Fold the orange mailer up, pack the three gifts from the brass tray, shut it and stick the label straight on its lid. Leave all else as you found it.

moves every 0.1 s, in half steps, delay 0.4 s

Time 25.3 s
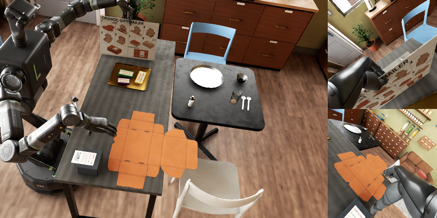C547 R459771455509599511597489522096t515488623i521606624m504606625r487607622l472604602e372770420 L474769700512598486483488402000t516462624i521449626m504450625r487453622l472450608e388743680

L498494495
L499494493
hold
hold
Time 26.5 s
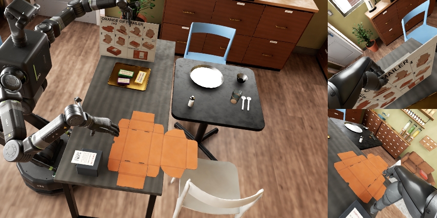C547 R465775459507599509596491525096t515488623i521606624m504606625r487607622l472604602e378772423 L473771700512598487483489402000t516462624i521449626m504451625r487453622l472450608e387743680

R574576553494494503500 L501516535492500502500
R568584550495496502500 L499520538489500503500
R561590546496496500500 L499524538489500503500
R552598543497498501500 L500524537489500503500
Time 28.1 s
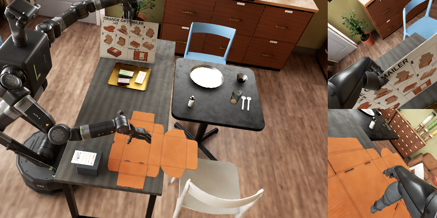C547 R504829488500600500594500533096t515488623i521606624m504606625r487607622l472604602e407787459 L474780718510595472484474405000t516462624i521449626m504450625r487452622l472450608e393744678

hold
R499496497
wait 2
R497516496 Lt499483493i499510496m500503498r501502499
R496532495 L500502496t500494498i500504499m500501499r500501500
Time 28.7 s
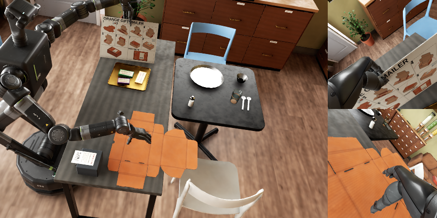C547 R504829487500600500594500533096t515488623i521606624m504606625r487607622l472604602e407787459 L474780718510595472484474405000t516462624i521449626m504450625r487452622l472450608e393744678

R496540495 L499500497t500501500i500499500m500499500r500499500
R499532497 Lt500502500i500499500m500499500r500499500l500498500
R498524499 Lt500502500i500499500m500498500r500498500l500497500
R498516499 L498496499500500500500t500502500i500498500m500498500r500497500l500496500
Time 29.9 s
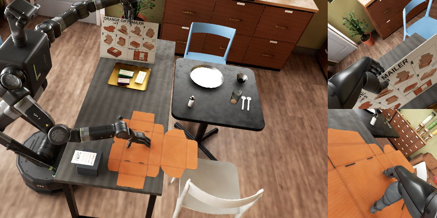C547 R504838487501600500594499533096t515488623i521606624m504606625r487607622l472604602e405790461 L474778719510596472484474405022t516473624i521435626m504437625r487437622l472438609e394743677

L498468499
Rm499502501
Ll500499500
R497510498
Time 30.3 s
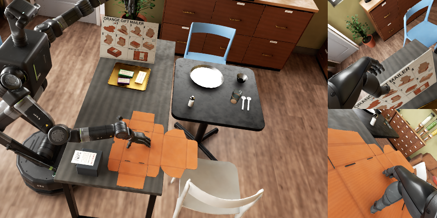C547 R504839487502600500594498533096t515488623i521606624m505606625r487607622l472604602e405790461 L474760722510595472483474405046t515484624i521423626m504424625r487424621l472422610e403734671

Rm499503500
hold
L500498496
hold
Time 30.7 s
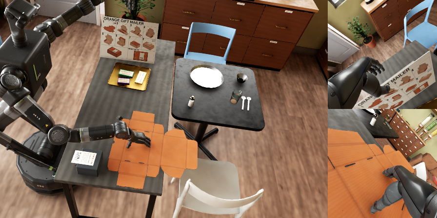C547 R504838487502600500594498533096t515488623i521606624m504605625r487607622l472604602e405790461 L474756722510596472484474405045t515483624i521423626m504423625r487423621l473420610e404731670

Rm499504500
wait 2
R497510496501500503500 L500498479504510497500
R497512496500500500500 L498500458505522496500e444532538
R495512497500500500500 L492502436508534493500
R495510497500500500500m500504500 L490500419509544491500
R495510504 L488500406510552490500
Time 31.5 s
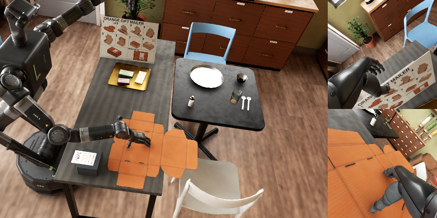C547 R504838487502600500594498533096t515488623i521606624m504606625r487607622l472604602e405790461 L474756722510596472483474405045t515483624i521423626m504423625r487423621l473420610e404731670

R495510513m501501500 L490500396511558488500
R493510533m501499500 L488504390511562488500
R494510556t504502501m501498500 L490506387511564488500
R491508573502500501500m501497500 L491510389513564489500
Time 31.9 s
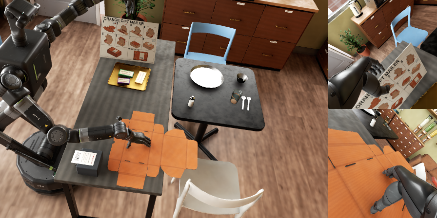C547 R504839488504600501594496533096t514487623i521606624m503610625r487607622l472604602e404791461 L472757706508597477453484413045t515483624i521423626m504423625r487423621l473420610e387740680

R489508576t506504502m501496501 L494514393513562489500
R485508576t507505502 L494518396513564489500
R481508574m502497501e502514524 L498520398512564491500
R478510572t507505502m502497501e501514523 L498520402512564491500
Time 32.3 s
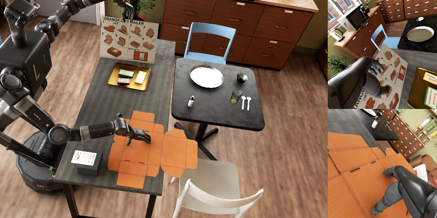C547 R504839497504600501594496533096t511485622i521606624m503609625r487607622l472604602e405792464 L470759684507598484419496441045t515483624i521423626m504423625r487423621l473420610e375743684

R476510571t507505502 L499522408514564492500
R473510572m501497500 L501522413514564492500
R472510567m501497500 L500524418514562492500
R475510557 L500524418514562492500
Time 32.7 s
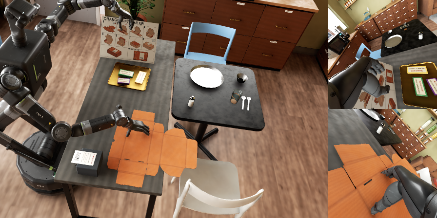C547 R501839512504600500594496533096t513487622i521606624m504608625r487607622l472604602e406794469 L469763663508599490402506483045t515483624i521423626m504423625r487423621l473420610e371744685

R480510539t506504502 L499524419514562492500
R487510523 L501524420513562493500
L501522420513562493500
Rm500499501 L499524419514564492500e539500492
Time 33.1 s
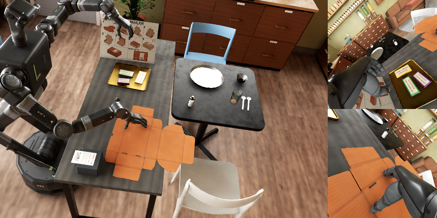C547 R497839524504600501594496533096t515488623i521606624m504606625r487607622l472604602e406796474 L469768648511599496403511523045t515483624i521423626m504423625r487423621l473420610e371744685

L499524419514564492500e544498490
Rt504504501 L499524419514562492500e550500485
L499526417514562492500e556502481
Rm500499501 L500526415514562492500e562504475
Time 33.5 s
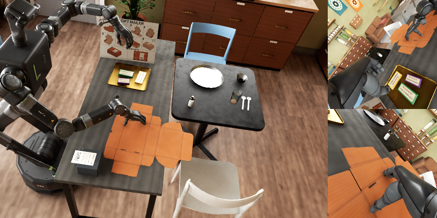C547 R496839528503600501594497533096t516488623i521606624m505606625r487607622l472604602e406797476 L469773632515599500424511564045t515483624i521423626m504423625r487423621l473420610e377745684

L500524418513558493500
Rt503504502 L499522428510548494500
L499514449507532495500
Rt502504501 L500506472504518497500
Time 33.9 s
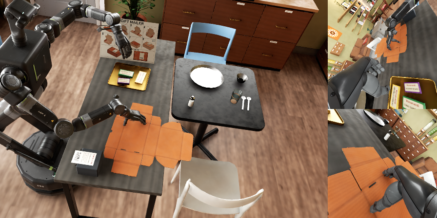C547 R496839528504600501594496533096t516488623i521606624m504606625r487607622l472604602e406797476 L469779613522597502466506594045t515483624i521423626m504423625r487423621l473420610e391745679

Rm500501500 L500502488503508499500
hold
Rt501503501
hold
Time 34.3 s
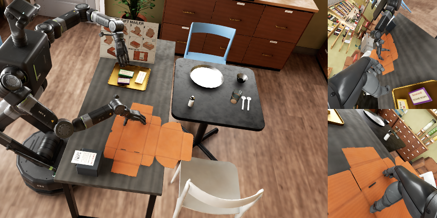C547 R496839528504600501594496533096t517488623i521606624m504606626r487607622l472604602e406797476 L469783602526597502491501600045t515483624i521423626m504423625r487423621l473420610e398746675

Rt501504501
hold
R497502498 L504498493500496500500
R497484496t501505501 L513500485499488502500
R499454486500502500500 L530504471499476506500
R503418463500508500500t499500500 L547506457497460510500
R504404436500514504500t499496500 L558506445496450511500
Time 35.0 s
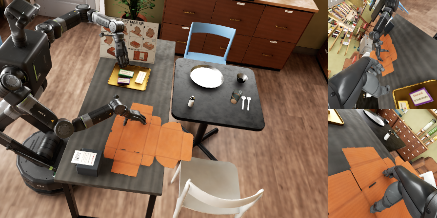C547 R496839528504600501594496533096t516488623i521606624m504606626r487607622l472604602e406797476 L469783602526597502492500600045t515483624i521423626m504423625r487423621l473420610e400746674

R505414409501518507500t499495499 L561506440498444512500
R507432389500520509500 L563506441498442512500
R507444382500522509500t499499500e504462447 L562508443499442511500e559486439
R509444381499524511500 L563508446497444510500e557486436
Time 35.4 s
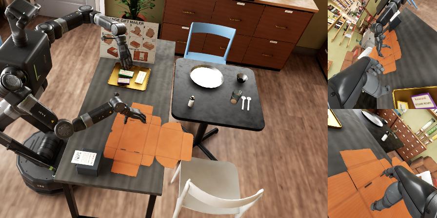C547 R496828524503600501595497530096t516492624i521606624m504607626r487607622l472604602e407793471 L477785596520598505471501596045t515483624i521423626m504423625r487423621l473420610e409746668

R509448381499524511500 L563508446496444511500e556488428
R508448380499524511500 L563508446496442511500
R508448380500524509500 L563508446498442512500
R508448383498524508500 L562506447499444511500
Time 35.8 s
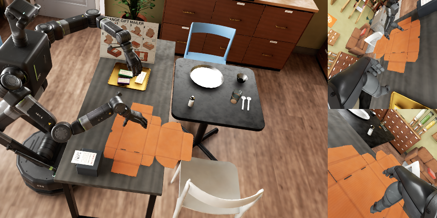C547 R497814501497600500599503515096t515488623i521606624m504607626r487607622l472604602e408786461 L489787584507599509436498577045t515483624i521423626m504423625r487423621l473420610e421744655

R508452388498522508500 L559508448499448511500
R506458404498518508500 L552508456497454510500
R503468433499514506500 L538506469499466506500
R501478462498508503500 L521502482499480502500
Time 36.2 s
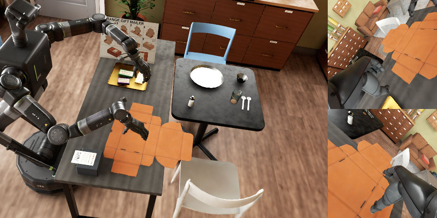C547 R499805479490600501600510500096t515488623i521606624m504607626r487607622l472604602e408780455 L501789574496600507413493549045t515483624i521423626m504423625r487423621l473420610e430743642

R499490486 L507498495500492500500
hold
hold
R499498502
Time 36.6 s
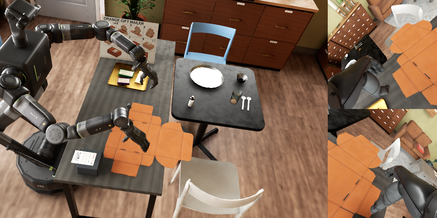C547 R500796458484599503598516485096t515488623i521606624m504607626r487607622l472604602e410770451 L512791563486599503403486518045t515483624i521423626m504423625r487423621l473420610e437742621

hold
hold
L496498503
L495498504
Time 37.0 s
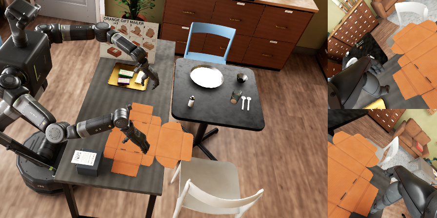C547 R500796457484599502598516485096t515488623i521606624m504607626r487607622l472604602e410770450 L513791563486599502402486516045t515483624i521423626m504423625r487423621l473420610e437742621

hold
hold
hold
hold
Ri499500500m500489500r500497501
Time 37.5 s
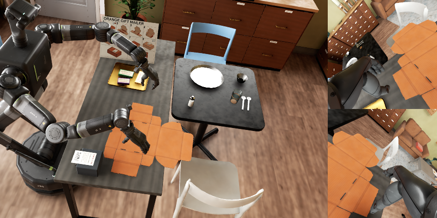C547 R500796457484599502598516485096t515488623i521606624m504607626r487607622l472604602e410770450 L512791563487599502402486516045t515483624i521423626m504423625r487423621l473420610e437742621

Ri497500500m500467492r500476499l501488505
Ri495500500m501442467r501442481l504457504
Ri495500500m502450452r502439455l507437481
R497496501m502472459r503460449l506449456
Rl503476456
Rm500499493l501498474
Rl500500494
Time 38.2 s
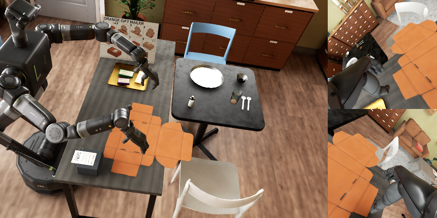C547 R500796457484599502598516485079t515488623i517605624m505559607r487564614l474577609e410770450 L512791563486599502402486516045t515483624i521423626m504423625r487423621l473420610e437742621

Rr500501496l500501497
Rl500500498
Lt500503501i500496501m500505498r500501500
Lt500512501i498486501m501520487r501512496l500505500
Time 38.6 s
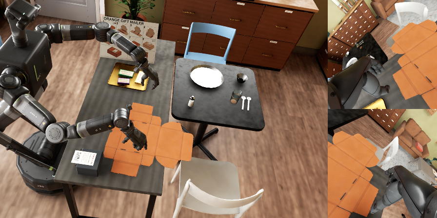C547 R500796457484599502598516485071t515488623i515605624m506544575r490539570l479539562e410770450 L512791563486599502402486516045t515483624i521423626m504423625r487423621l473420610e437742621

Lt500521500i496477499m501528471r502533476l504525491
Lt500523499i495478498m502527458r502536456l507540471
Lt500518498i496485497m501514464r503522452l505533455
Lt500510498i498493498m500505482r502506468l503515460
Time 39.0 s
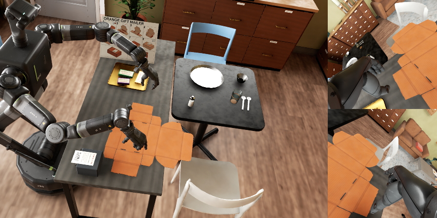C547 R500795457484599502598516485072t515488623i515605624m506544575r490540566l479539560e410770450 L512791563486599502402486516047t515485625i521421626m504426624r487423621l473420610e437742621

Lm501502493r500500487l501502481
Lm500500496r500499497l501500496
Lm501500496r500500498l501500498
Lr500500499
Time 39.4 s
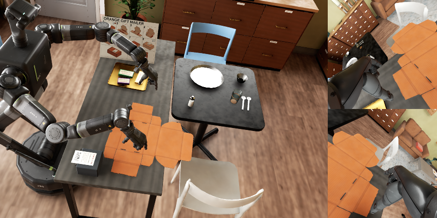C547 R500795457484599502598516485072t515488623i515605624m506544575r490540566l479539560e410770450 L512791563486599502402486516067t515508624i516397625m505456583r490460580l478460583e437742621

R497506501 L497506501e501518498
R499520502500502500500e506526506 L497520501l500500499e505546496
R499536502e508548507 L499540502499500502500e508574498
R499548502e509562508 L501550503e510586499
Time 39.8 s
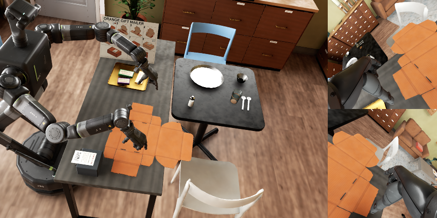C547 R500796457484599502598516485072t515488623i515605624m506544575r490540566l479539560e410770450 L512791563486599502402486516071t515512623i515395624m506456575r490460567l479462563e437742621

R499558502e506566506 L499558502l500499499e508592498
R499548502e507558504 L497548501e508576498
R497536501500500500500e509550500 L497538501500500500500e510562499
R497532501e510548499 L498534503e512558500
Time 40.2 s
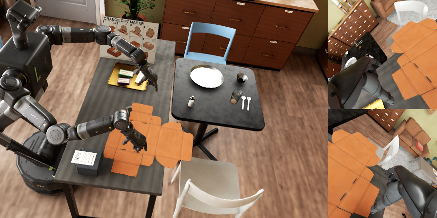C547 R500800457484599502597516484072t515488623i515605624m506544575r490540566l479539560e411775451 L512795563486599502402486516071t515512623i515395624m506456574r490460566l479462561e438750621

R497538501e510552499 L497540501e510564499
R497540501e510554499 L499540502e511566497
R497538501e510554499 L497538501e513564498
R497536501e513552498 L497536501e513562498
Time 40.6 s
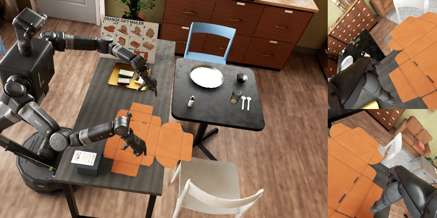C547 R500812457484599502597516484072t515488623i515605624m506544575r490540566l479539560e412791451 L513807563486599502402486516071t515512623i515395624m506456574r490460566l479461560e440770622

R497534501e513552498 L497536501e513564498
R499532502e514552499 L497532501e514564496
R497534501e514556499 L497534501e515570494
R497524501e516554500 L497526501e516566493
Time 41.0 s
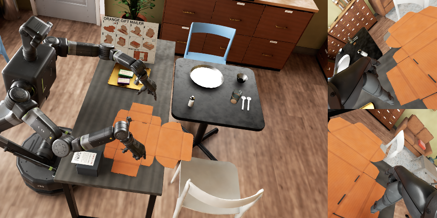C547 R500821457484599502597516484072t515488623i515605624m506544575r490540566l479539560e413803450 L513816563486599502402486516071t515512623i515395624m506456574r490460566l479461560e442784622

R498526503e517548503 L499516497e515558490
R504504497500500500500 L507520495e498500499
L508558498
hold
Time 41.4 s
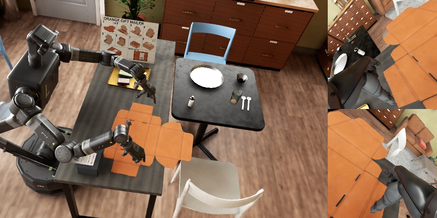C547 R500826457485599502597515483072t515488623i515605624m506544575r490540566l479539560e415811449 L512822564486599502402486516071t515512623i515395624m506456574r490460566l479461560e444795622

hold
hold
R501500498500500500500e498494492
Re495488484 L501500498
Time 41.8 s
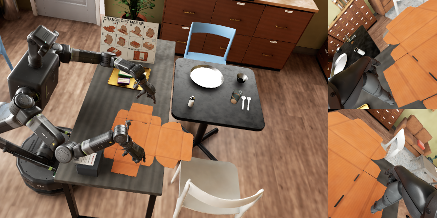C547 R500826456486599501597514483072t515488623i515605624m506544575r490540566l479539560e415811449 L512823564486599502402486516071t515512623i515395624m506456574r490460566l479461560e444795622

Re493484480
hold
R498504492
hold
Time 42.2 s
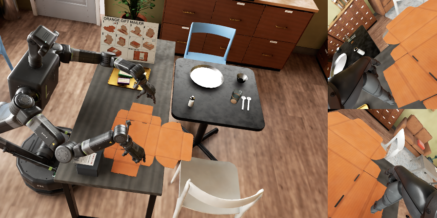C547 R500825457486599501598514483072t515488623i515605624m506544575r490540566l479539560e415809448 L512823564486599501402486516071t515512623i515395624m506456574r490460566l479461560e444795622

hold
hold
R498498499
hold
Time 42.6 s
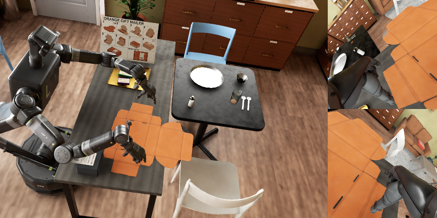C547 R501826456486599501598514483072t515488623i515605624m506544575r490540566l479539560e414808446 L513823564486599502402486516071t515512623i515395624m506456574r490460566l479461560e444795622

hold
hold
hold
hold
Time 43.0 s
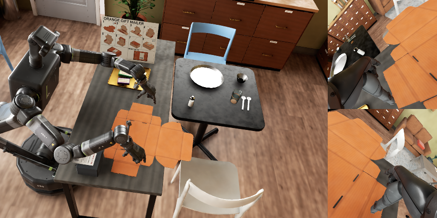C547 R501825456486599502598514483072t515488623i515605624m506544575r490540566l479539560e414808446 L513823563486599502402486516071t515512623i515395624m506456574r490460566l479461560e444795622

hold
hold
R497498501
hold
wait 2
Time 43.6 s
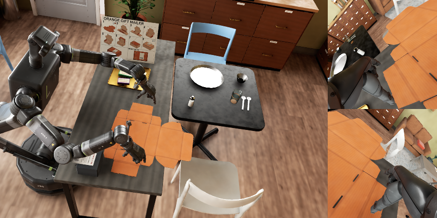C547 R501825456486599502598514483072t515488623i515605624m506544575r490540566l479539560e414808446 L513823564486599502402486516071t515512623i515395624m506456574r490460566l479461560e444795622

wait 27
Re497484485
Re492468470
Re490460465
Re493458468
Re493456471
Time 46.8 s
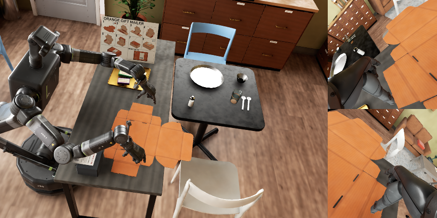C547 R501826456486599501598514483072t515488623i515605624m506544575r490540566l479539560e414807445 L513823564486599502402486516071t515512623i515395624m506456574r490460566l479461560e444795622

Re493454475
Re494454478
Re495454481
Re495454484
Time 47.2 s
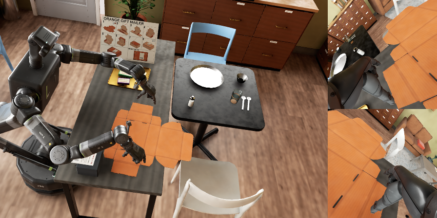C547 R501826456486599501597514483072t515488623i515605624m506544575r490540566l479539560e412799438 L513823563486599502402486516071t515512623i515395624m506456574r490460566l479461560e444795622

Re498454487
Re499454490
Re499454493
Re499454497
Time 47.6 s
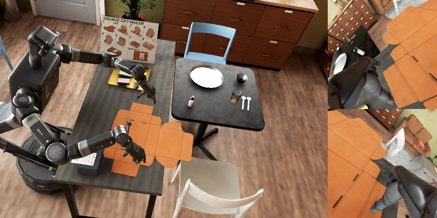C547 R501826456486599501597514483072t515488623i515605624m506544575r490540566l479539560e410789433 L513823563486599502402486516071t515512623i515395624m506456574r490460566l479461560e444795622

Re500454500
Re502466501
hold
hold
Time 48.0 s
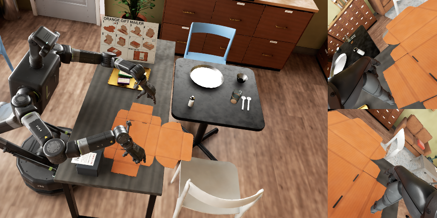C547 R501826456486599502597514483072t515488623i515605624m506544575r490540566l479539560e409779431 L513823563486599502402486516071t515512623i515395624m506456574r490460566l479461560e444795622

hold
hold
hold
hold
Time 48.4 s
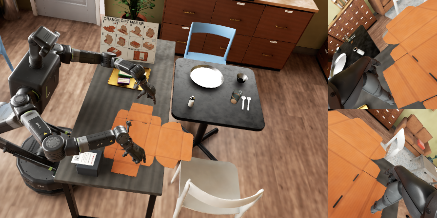C547 R501826456486599502597514483072t515488623i515605624m506544575r490540566l479539560e409775431 L513823563486599502402485516071t515512623i515395624m506456574r490460566l479461560e444795622

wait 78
R496506500 L500508500
R492516498 L501520498
R487526495502498501500 L503536495
R484532496 L505544491501500498500
R484540496502498501500 L504552493
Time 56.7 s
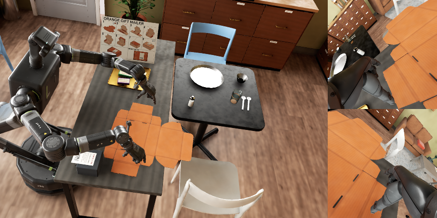C547 R501826456486599502598514483072t515488623i515605624m506544575r490540566l479539560e409775431 L513823563486599502402486516071t515512623i515395624m506456574r490460566l479461560e444795622

R489538496 L503548495
R493528501 L499534497
R495514504 L497518498
R493504508 L492506502
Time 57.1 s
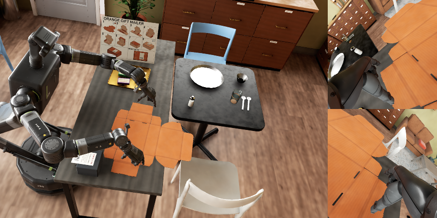C547 R498832455485599502598515484072t515488623i515605624m506544575r490540566l479539560e407778429 L514831562486599502402486516071t515512623i515395624m506456574r490460566l479461560e444799621

R491500509 L490502506
R490500510 L488500505
R490500513e503494502 L488500505
R494498519 L490498513500498500500
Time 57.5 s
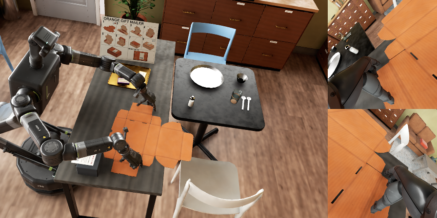C547 R497838455485599503598515485072t515488623i515606624m506544575r490540566l479539560e406780429 L514838561486599502402486516072t515512623i515394624m506456574r490460566l479461560e443802620

R494498527i501498501 L492498527i500502501
R494498543499498502500 L489500544
R493498558499496502500 L484500557499498502500
R491498569 L483500566e480498553
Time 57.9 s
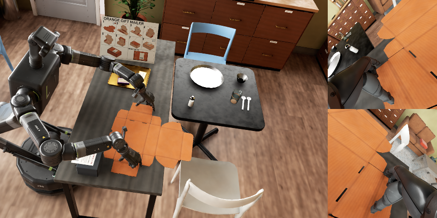C547 R496838456486599503598515484072t515488623i514607623m506544575r490540566l479539560e406779428 L512838562487599502402487516072t515512623i515393623m506456574r490460566l479461560e442803623

R491498566i502498501 L483500566500496500500i499502501
R489498565500496500500i502498501 L479500566
R485500563 L474500563
R473500556502496501500 L464498556501498503500
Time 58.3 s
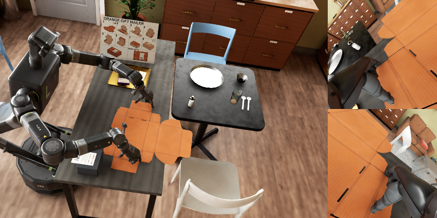C547 R495838466485599502598515486072t515488623i514606623m506544575r490540566l479539560e409779431 L510838571487599502402487514072t515512623i516394623m506456574r490460566l479461560e439804632

R458498545e500494500 L454498545499496502500
R446500527 L444500530
R439500514499498502500 L436500517i500502501
R436500508 L432498507
